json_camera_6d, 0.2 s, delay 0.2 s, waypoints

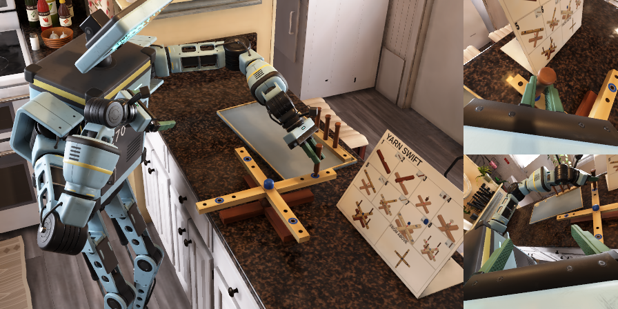R -205 -124 1553, 51 -10 85, 65 69 -31, 110. L 276 11 1796, 58 81 2, -62 47 -63, 17. Base. Camera 1209, 1 -82 -58
{"right": {"position": [-0.205, -0.124, 1.553], "rotation": [0.561, -0.712, -0.422, 0.652, 0.694, -0.305], "gripper": 0.110}, "left": {"position": [0.276, 0.011, 1.796], "rotation": [0.518, -0.355, -0.779, -0.624, 0.465, -0.627], "gripper": 0.017}, "base": [0.000, 0.000, 0.000]}

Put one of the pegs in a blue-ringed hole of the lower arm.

{"right": {"position": [-0.206, -0.124, 1.552], "rotation": [0.562, -0.711, -0.422, 0.649, 0.696, -0.306], "gripper": 0.110}, "left": {"position": [0.274, 0.015, 1.801], "rotation": [0.518, -0.355, -0.779, -0.624, 0.466, -0.627], "gripper": 0.000}, "base": [0.000, 0.000, 0.000]}
